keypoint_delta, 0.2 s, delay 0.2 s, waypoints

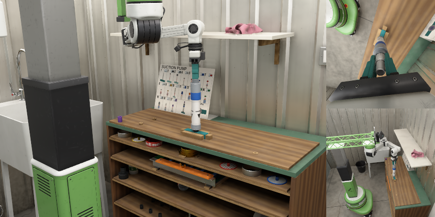R 146 290 1667, 1 100 0, 17 0 98, 26. Base. Camera 607, -1 26 97, 100 3 0

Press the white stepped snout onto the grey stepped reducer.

R500494500504500525496500475 B500500500
